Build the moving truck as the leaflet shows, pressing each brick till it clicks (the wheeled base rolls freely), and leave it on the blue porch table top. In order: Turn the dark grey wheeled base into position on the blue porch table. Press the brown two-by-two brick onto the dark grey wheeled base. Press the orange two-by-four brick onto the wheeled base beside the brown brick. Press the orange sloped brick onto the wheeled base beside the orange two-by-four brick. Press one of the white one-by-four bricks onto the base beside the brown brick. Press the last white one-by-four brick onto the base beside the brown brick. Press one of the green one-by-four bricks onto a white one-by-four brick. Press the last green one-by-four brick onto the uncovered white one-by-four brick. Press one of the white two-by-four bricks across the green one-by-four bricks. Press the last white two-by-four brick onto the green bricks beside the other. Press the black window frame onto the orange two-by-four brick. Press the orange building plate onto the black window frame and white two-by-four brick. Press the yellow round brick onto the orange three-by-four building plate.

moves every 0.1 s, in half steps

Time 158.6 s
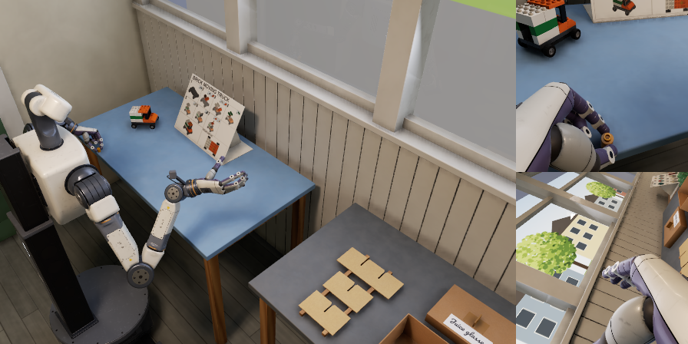C541 R476762565569464562567499425096t515488623i521606624m504606625r487607622l472604602e391843515 L299849708541580456427500432004t515468624i516441625m506456573r490460565l479461559e235837641

L500490500t500491498i501508498m500500497r500500497l501499497
L500474502i501507498m500500497r500500497l501500497
L510450512498496500500m500500497r500500497
L525430528500490500500t501492498m500500497r500500497l500500498
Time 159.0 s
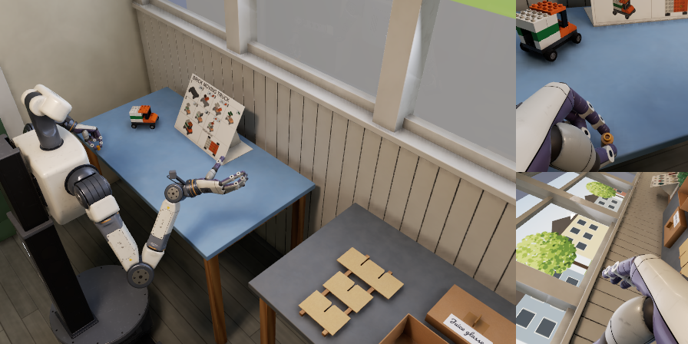C541 R476762565569464562567499425096t515488623i521606624m504606625r487607622l472604602e391843515 L300845708541580456427500432003t515467624i516441625m506456569r490460561l480461555e234836643

L543420547500480500500
L558426562500474500500m500500497r500500497l500500498
L568436573500468500500
L574448580500466500500m500500497r499499498l500499498
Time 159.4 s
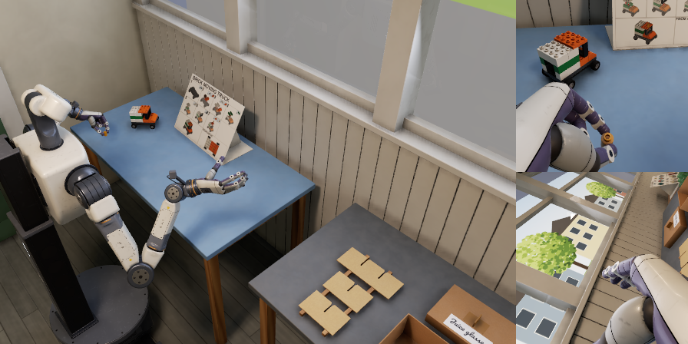C541 R476762565569464562566499425096t515488623i521606624m504606625r487607622l472604602e391843515 L310830719547580463439500421004t515467624i516441625m507456566r491460558l479460553e237832656

L576458584500466500500
L579466585500466500500m500499498e548484573
L579474587502466500500m500499498r500499499l500499499
L581478587502464498500
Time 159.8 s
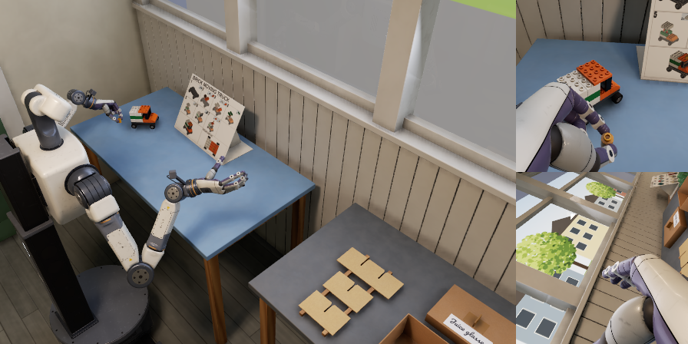C541 R476762565569464562566499425096t515488623i521606624m504606625r487607622l472604602e391843515 L325823736554580474458499409004t515467624i516441625m507455563r490459557l478459552e246828671

L583484588502464500500
L583490588502464500500r500498499
L581494585502468500500
L575500578500470500500
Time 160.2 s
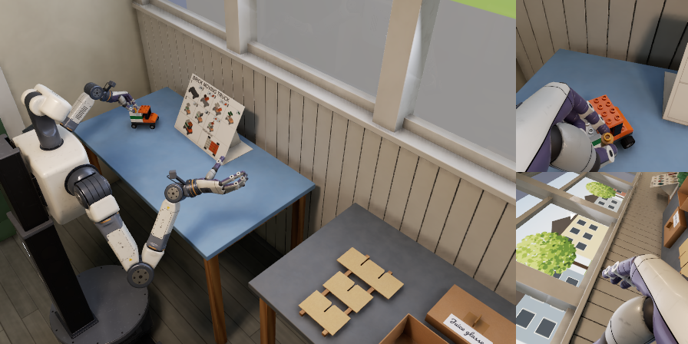C541 R476762565569464562566499425096t515488623i521606624m504606625r487607622l472604602e391843515 L341820753559580487479500402004t515467624i516441625m507455563r490457556l478459551e260825682

L563504564500476500500
L547508546502482500500
L528508529502490500500
L513506514
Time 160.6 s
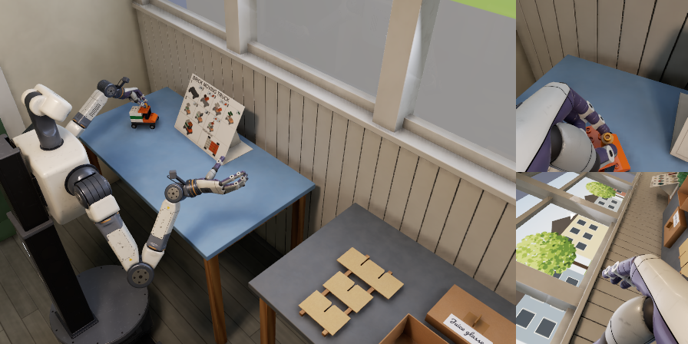C541 R476762565569464562567499425096t515488623i521606624m504606625r487607622l472604602e391843515 L351821764560580495491500400004t515467624i516441625m507455563r490457556l478459551e271823687

hold
hold
hold
L498504498
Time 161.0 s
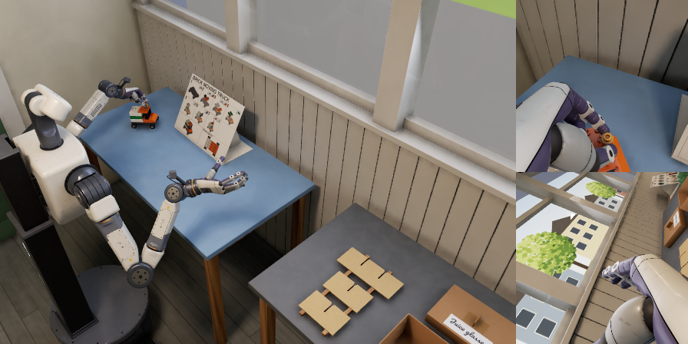C541 R476762565569464562567499425096t515488623i521606624m504606625r487607622l472604602e391843515 L352821764560580495492500400004t515467624i516441625m507455563r490457556l478459551e272823687

L496508499500498500500
L496512499
L498514500
L498514500
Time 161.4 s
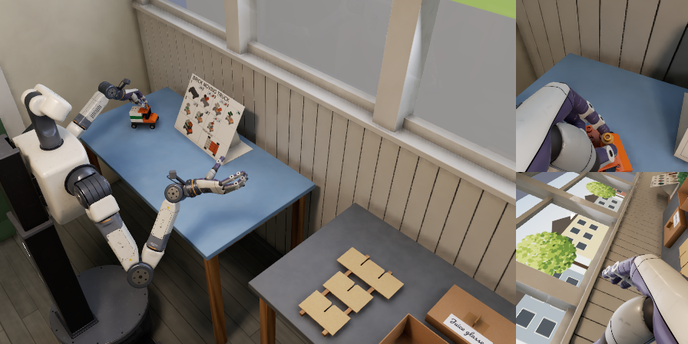C541 R476762565569464562567499425096t515488623i521606624m504606625r487607622l472604602e391843515 L351824764560580496493500400004t515467624i516441625m507455563r490457556l478459551e271824686

L500512500
L500506500
hold
hold
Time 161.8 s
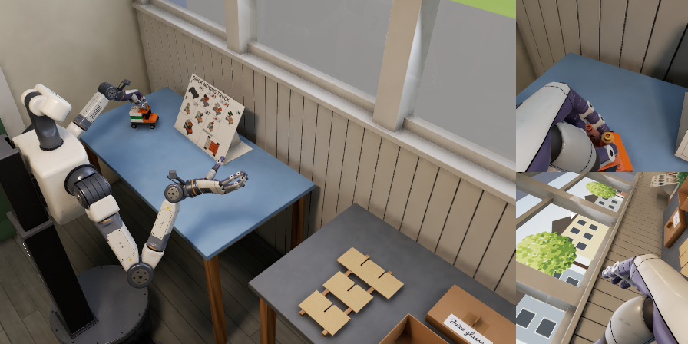C541 R476762565569464562567499425096t515488623i521606624m504606625r487607622l472604602e391843515 L351824764561579496493500400004t516467624i516441625m507455563r490457556l478459551e271825686

L500500500
L500498500498500498500
L500498500
L500498500
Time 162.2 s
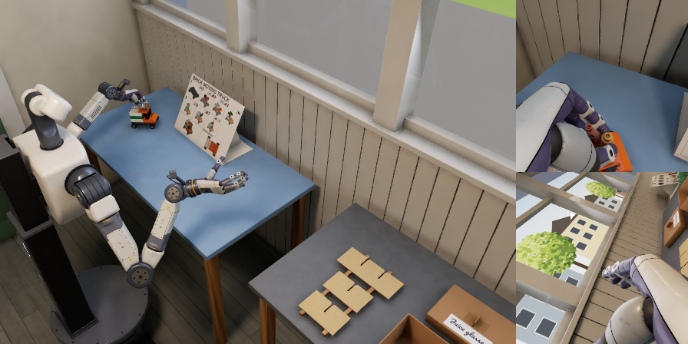C541 R476762565569464562567499425096t515488623i521606624m504606625r487607622l472604602e391843515 L351824764561579495493499400004t516467624i516441625m507455563r490457556l478459551e271825686

hold
L500500498
L500504500
L500508500
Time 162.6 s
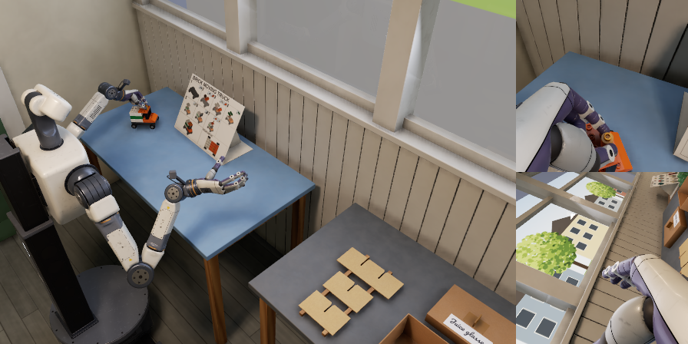C541 R476762565569464562567499425096t515488623i521606624m504606625r487607622l472604602e391843515 L351824764561579495493499400004t516467624i516441625m507455563r490457556l478459551e271825686

hold
hold
hold
hold
L500508500
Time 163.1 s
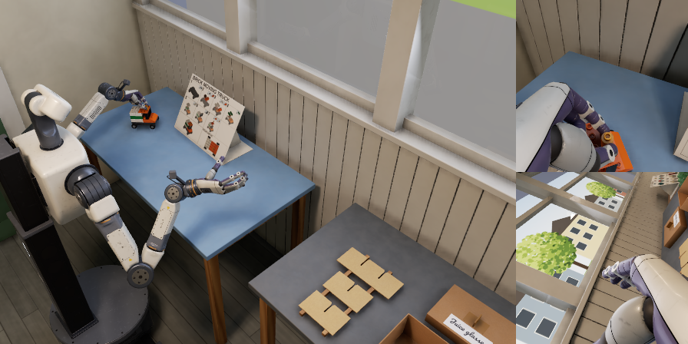C541 R476762565569464562567499425096t515488623i521606624m504606625r487607622l472604602e391843515 L351825764561579495493500400004t516467624i516441625m507455563r490457556l478459551e271825686

L500510500
L500514500
L500512500
hold
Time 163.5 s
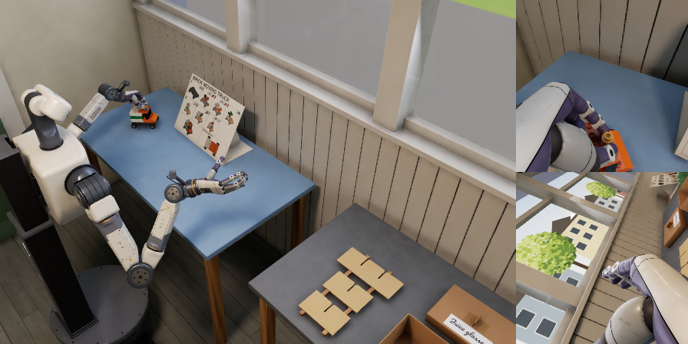C541 R476762565569464562567499425096t515488623i521606624m504606625r487607622l472604602e391843515 L351825764561579496493500400004t516466624i516441625m507455563r490457556l478459551e271825685

hold
L500506500
L500504500
hold
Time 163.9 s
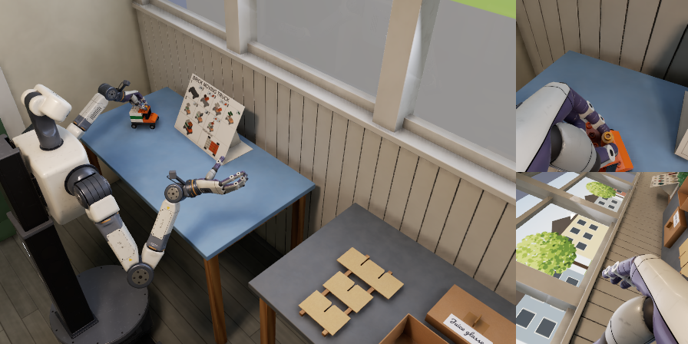C541 R476762565569464562567499425096t515488623i521606624m504606625r487607622l472604602e391843515 L351825764561579495493500400004t516467624i516441625m507455563r490457556l478459551e270825685

hold
hold
L500502500t499494498i500506498
L500498500t500498499i500502499
L500496500t500501500i500499500
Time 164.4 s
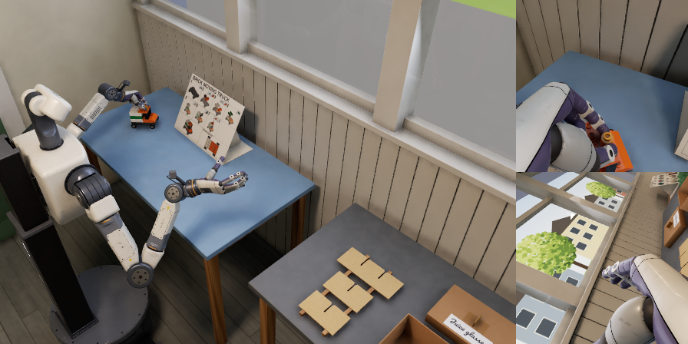C541 R476762565569464562567499425096t515488623i521606624m504606625r487607622l472604602e391843515 L351825764561579495493499400004t516467624i516440625m507455563r490457556l478459551e270825685

L502492500t500503500i500497500
L500480500t501505500i500495500
L498464498t500517500i500483500m500501505r500502504l500500503
L491440494t500516500i500483500m500501504l500501503
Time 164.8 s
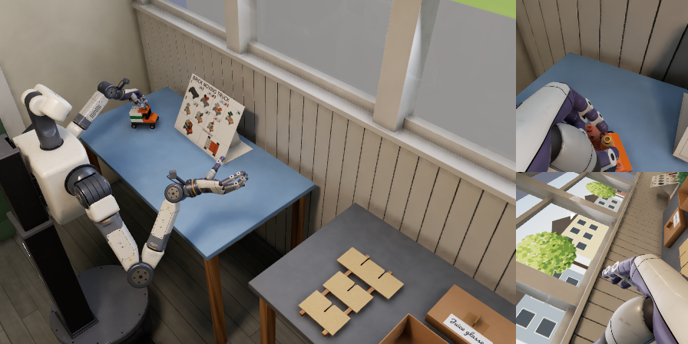C541 R476762565569464562567499425096t515488623i521606624m504606625r487607622l472604602e391843515 L351822764561579495493499400015t516474624i516433625m507455564r490457557l478459552e271824686

L479424486t499512500m500502508r500502507l501502506
L460420471i499496500m500500506r500500504l500501503
L443428458m500500506r500500504l500500503
L438448450l500500502
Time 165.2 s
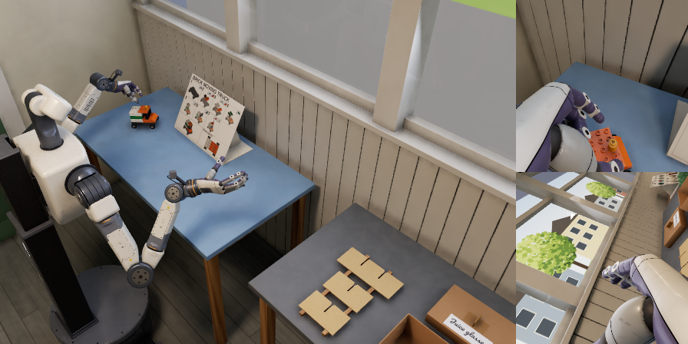C541 R476762565569464562567499425096t515488623i521606624m504606625r487607622l472604602e391843515 L344808759561579496493500400032t515486624i515421625m507457572r490459563l478460557e266820689

L441466454r500500502
L455486466r500500502
L467496478l500500501
L484502489r500501501
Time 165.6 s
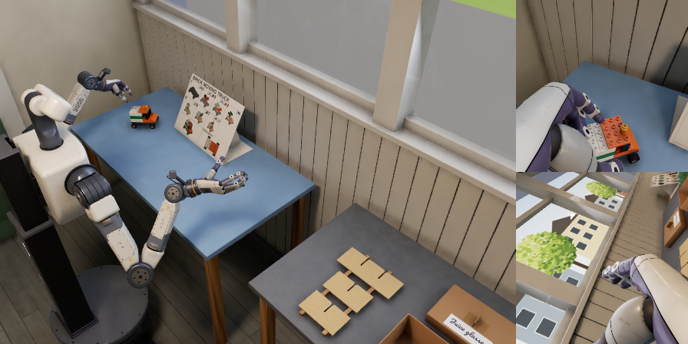C541 R476762565569464562567499425096t515488623i521606624m504606625r487607622l472604602e391843515 L334803752561579496493500400032t515486624i515421625m507457574r490459566l478460559e259821686

Lm500500501
L500500500l501501501
hold
hold
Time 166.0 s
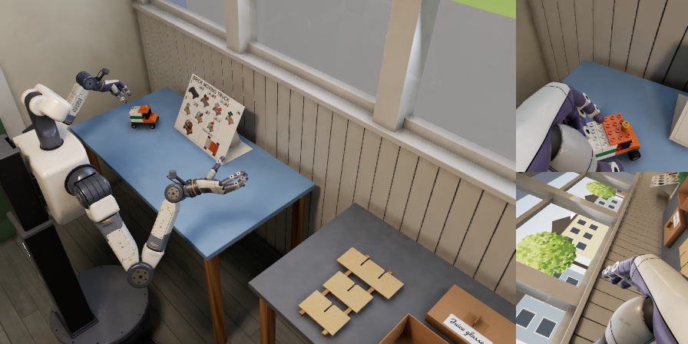C541 R476762565569464562567499425096t515488623i521606624m504606625r487607622l472604602e391843515 L334803751561579495493499400032t515486624i515421625m507457574r490460566l479461560e258821685

hold
hold
hold
hold
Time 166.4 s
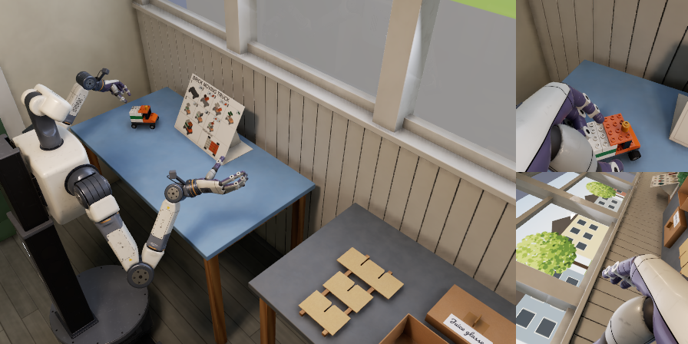C541 R476762565569464562567499425096t515488623i521606624m504606625r487607622l472604602e391843515 L334803751561579495493499400032t515486624i515421625m507457574r490460566l479461560e258821685

done
